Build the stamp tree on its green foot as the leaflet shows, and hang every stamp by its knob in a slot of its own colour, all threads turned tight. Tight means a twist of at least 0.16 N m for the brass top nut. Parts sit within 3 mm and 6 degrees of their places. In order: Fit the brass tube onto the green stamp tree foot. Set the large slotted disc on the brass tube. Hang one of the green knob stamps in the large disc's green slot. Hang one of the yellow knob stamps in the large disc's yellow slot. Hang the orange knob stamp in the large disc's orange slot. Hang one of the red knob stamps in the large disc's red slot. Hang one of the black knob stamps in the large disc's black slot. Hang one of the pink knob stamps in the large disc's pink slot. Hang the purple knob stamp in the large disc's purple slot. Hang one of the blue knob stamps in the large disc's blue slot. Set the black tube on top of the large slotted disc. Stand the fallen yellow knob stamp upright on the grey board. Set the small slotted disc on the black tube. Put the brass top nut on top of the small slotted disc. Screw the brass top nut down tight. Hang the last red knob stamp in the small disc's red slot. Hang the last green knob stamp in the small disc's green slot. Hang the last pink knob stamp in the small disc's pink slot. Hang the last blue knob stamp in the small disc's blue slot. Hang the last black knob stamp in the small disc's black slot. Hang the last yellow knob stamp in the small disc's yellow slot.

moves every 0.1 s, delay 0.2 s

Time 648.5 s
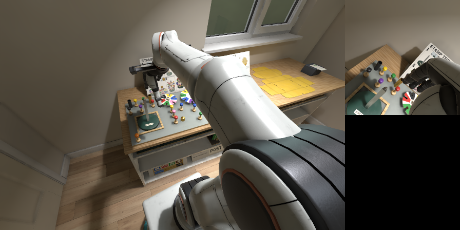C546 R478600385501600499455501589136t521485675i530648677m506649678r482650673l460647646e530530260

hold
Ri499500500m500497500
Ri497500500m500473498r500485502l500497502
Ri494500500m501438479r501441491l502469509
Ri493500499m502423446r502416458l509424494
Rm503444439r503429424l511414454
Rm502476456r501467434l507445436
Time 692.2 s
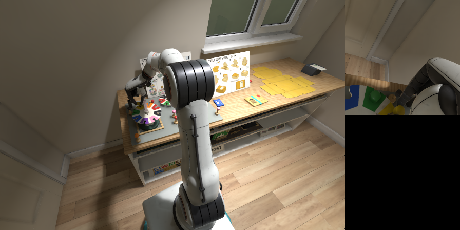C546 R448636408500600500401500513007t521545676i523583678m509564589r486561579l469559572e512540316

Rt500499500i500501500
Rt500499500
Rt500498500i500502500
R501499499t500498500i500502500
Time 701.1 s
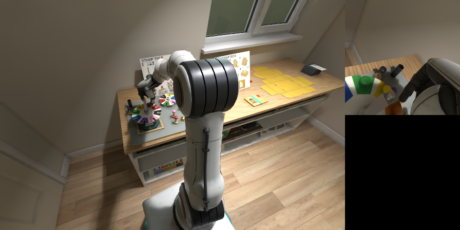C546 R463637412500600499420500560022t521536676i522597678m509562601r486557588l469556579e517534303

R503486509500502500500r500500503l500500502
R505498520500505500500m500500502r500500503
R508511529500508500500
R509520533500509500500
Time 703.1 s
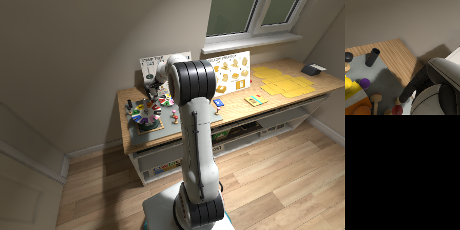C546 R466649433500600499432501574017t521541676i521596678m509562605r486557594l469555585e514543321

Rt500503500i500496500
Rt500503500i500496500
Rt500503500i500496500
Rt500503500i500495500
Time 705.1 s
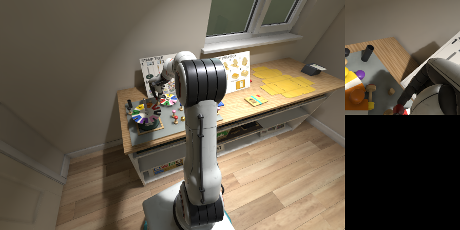C546 R477642430500600500434500575005t522548676i522586678m509563591r486559581l469559574e518538313

R502489468498502499500
R500494479
R500498490
hold
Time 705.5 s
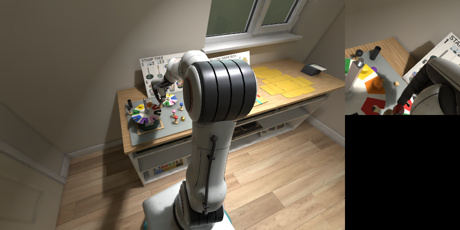C546 R482635415500600501439499579005t522548676i522586678m509564590r485560580l469560573e521532297

hold
hold
R500499499
hold
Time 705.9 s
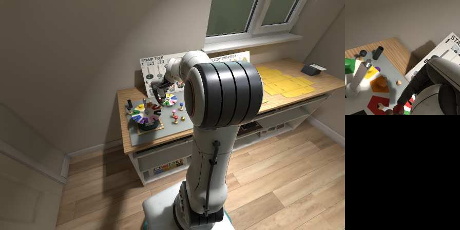C546 R482634412500600500438500579005t522548676i522586678m509564590r485560580l469560573e522531294

hold
R500499499
hold
R500499499
hold
R500499499
R498500497
R495502493
R491503489
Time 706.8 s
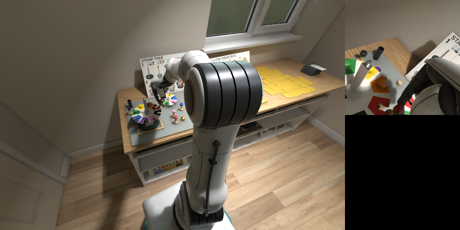C546 R482634412500600499438501579005t522548676i522586678m509564590r485560580l469560573e522531295

R488503487
R488503488
R491503491
R495503494t501508498i501493498
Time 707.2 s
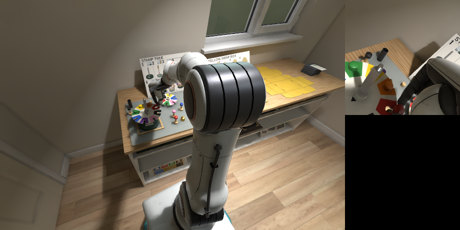C546 R479635409500600499438501579005t522548676i522586678m509564590r485560580l469560573e521531292

R498502497t501500500i500499500
R500500499t500499500i500501500
Rt500498500i500501500
Rt500498500i500502500
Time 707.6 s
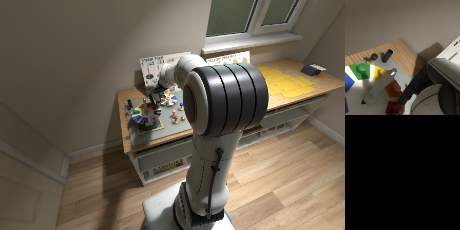C546 R475637405500600499438501579006t522548676i522587678m509564590r485560580l469560573e521530291

Rt500498500i500503500
Rt500492500i500508500m500500503r500500504l501498503
Ri499507500m500498510r500498505l500498504
Rm500500508r501496506l501497508
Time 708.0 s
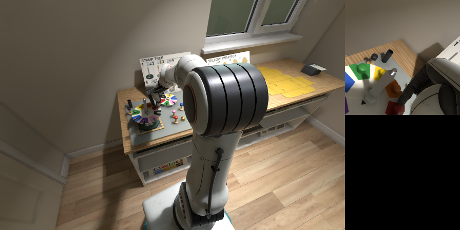C546 R475637405500600499438501579010t522544676i522589678m509564590r485560580l469560573e521530291

R501500500m500500504r500498508l500499505
Rt500499500m500500503l500500504
Rm500500503r500501505l501500502
Rr500500503l501500502
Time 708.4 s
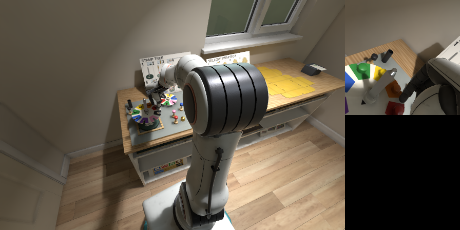C546 R475637406500600499438501579021t522537676i521597678m509563598r486557587l469556580e521530291

Rm499500503r500500503l501500502
R500498499m499500503l500500502
R501493499m500500503l500499502
R501487501501501500500m500500503
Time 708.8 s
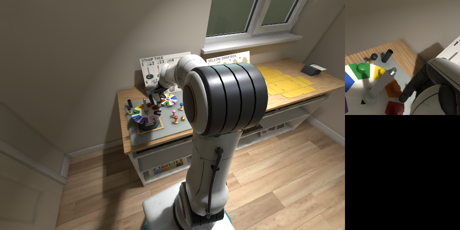C546 R475637406500600499438501579021t522537676i521597678m509562601r486557593l469557583e521530291

R502486507501502500500m500500503l501499501
R502488514500503500500
R499494525499506500500
R492498533500508500500
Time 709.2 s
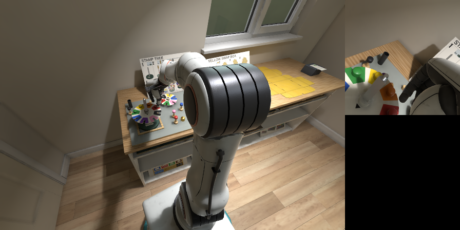C546 R476632408500600500440500580021t522537676i521597678m509562605r486557594l470555585e521530290

R478500528500509500500
R464499518501510500500
R453499506502510500500
R448499496502510500500
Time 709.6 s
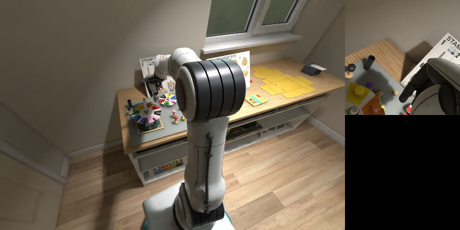C546 R469632420500600498451502587021t522537676i521597678m509562605r486557594l470555585e518533299

R446502490501511500500
R449507487501511500500
R457516488501510500500
R466522491501509500500
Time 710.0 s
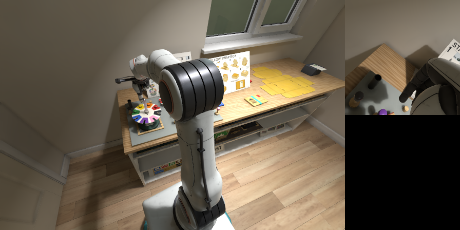C546 R447633418501600499465501594021t522537676i521597678m509562605r486557594l470555585e511535303

R479521494500507501500
R490514496500504501500
R497506498501502501500
hold
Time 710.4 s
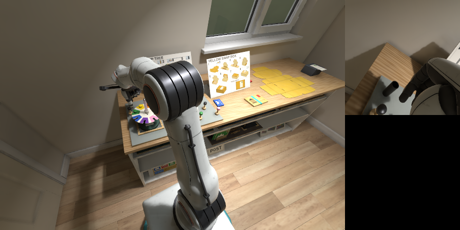C546 R435641415501600499476501597021t522537676i521597678m509562605r486557594l470555585e503537306

hold
hold
hold
hold
R498502498
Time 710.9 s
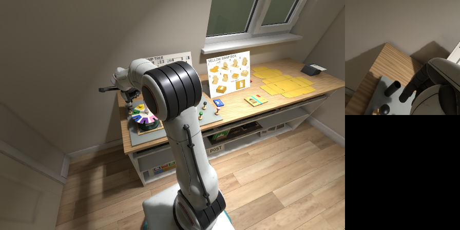C546 R434643415500600500478500597021t522537676i521597678m509562605r486557594l470555585e502538306

R494506498t500501500i500497500
R490512497t500504500i500495500
R489515497i500495500
R492514497i500495500
R497510498t499503501i500495500
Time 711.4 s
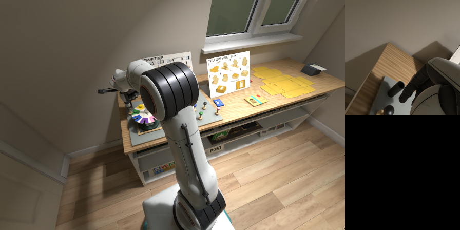C546 R431646414500600500478500597019t522538676i521595678m509562605r486557594l470555585e500539307

R500505499i500495500
Rt500504500i501494500
Rt500506500i500494500
Rt500506500i500494500
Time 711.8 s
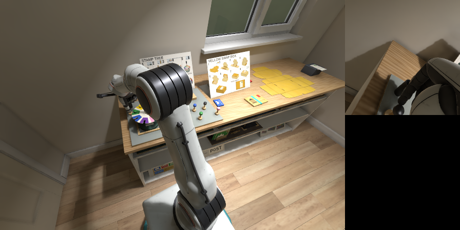C546 R428651413501600500478500597012t521542677i522589678m509562605r486557594l470555585e498540309

Rt500503499i500496499
Rt501508497i502490496m500500497r500500497l500501497
R502496500t502515495i503484494m500499495r500500496l501500496
R502490500t502518494i503484494r500500496l501501496
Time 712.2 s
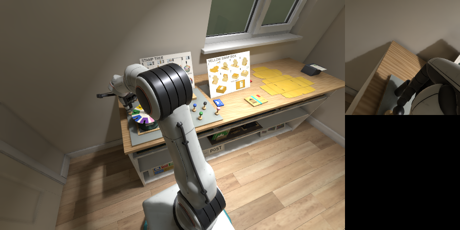C546 R428650414500600500478500597007t521545677i522585679m509562605r486557594l470555585e498540309

R505479502500501500500t502519495m500500495r500500496l501501496
R511468505500502500500t502518495i502484495m500500495r500500496
R520461509499503500500r500500496l501501497
R527460513499503500500m500500496r500501496l500501497
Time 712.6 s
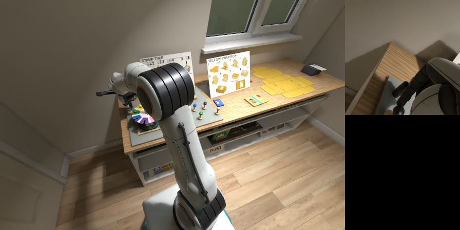C546 R429646414500600500478500598005t521546676i523584678m509561600r486557589l470556580e500539308

R534467518500504500500i503483494m500500496r500501496l500501497
R540479521500504500500
R547488521500504500500m500500496r499501496l500501497
R551495517500504500500
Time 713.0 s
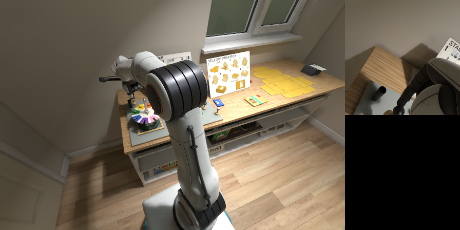C546 R438632419500600500482500598006t521546676i522584678m509562596r486557585l470558576e505537305

R551499508500504499500m500501497r500501497l500501498
R553500500500504499500m500502498r500502498
R552499491500504499500
R550499482501504499500
